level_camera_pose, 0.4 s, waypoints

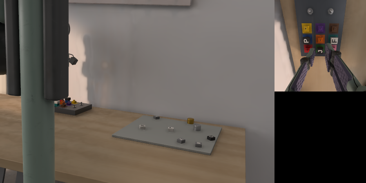R -309 232 1216, 0 100 0, -36 0 -93, 25. Base. Camera 1027, 1 18 98, 100 -6 0
R423558554500600500464500407025 B500500500

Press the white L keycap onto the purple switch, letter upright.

R453556537500600500470500405025
